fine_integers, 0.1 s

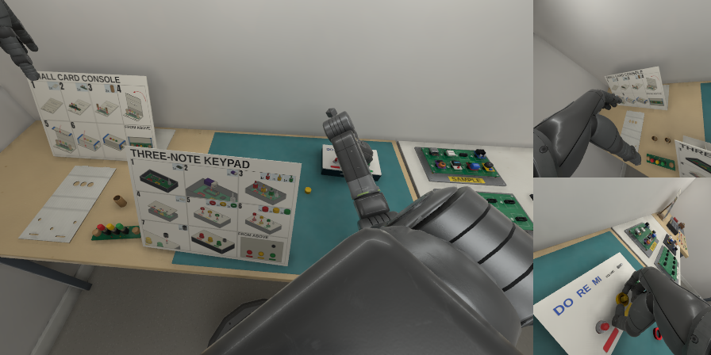R 308 -594 38, 0 0 -100, -44 -90 0, 11, tips 17 29 107, 17 64 108, 7 45 63, -10 43 56, -22 42 51. L 603 59 466, 0 0 -100, -100 0 0, 96, tips 15 12 123, 21 -106 124, 4 -106 125, -13 -107 122, -28 -104 102. Base. Head -35 52. Camera 56 -45 643, 50 -35 -80, -57 -82 0
30767,-59405,3751,30579,-7104,14,1066,1732,2881,10662,1746,6426,10843,662,4469,6273,-991,4332,5561,-2175,4168,5125,60257,5886,46636,-22185,22187,4,9600,1509,1198,12309,2107,-10565,12424,399,-10619,12530,-1252,-10690,12154,-2812,-10439,10221,0,0,0,-6123,9124

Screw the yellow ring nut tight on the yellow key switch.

30813,-59587,3752,31286,-2743,2,1220,1729,2727,10656,1745,6584,10845,663,4471,6264,-1003,4362,5535,-2122,4123,5163,60255,5882,46642,-22178,22182,4,9600,1509,1198,12309,2107,-10565,12424,399,-10619,12530,-1252,-10690,12154,-2812,-10439,10221,2,-6,1,-6121,9124
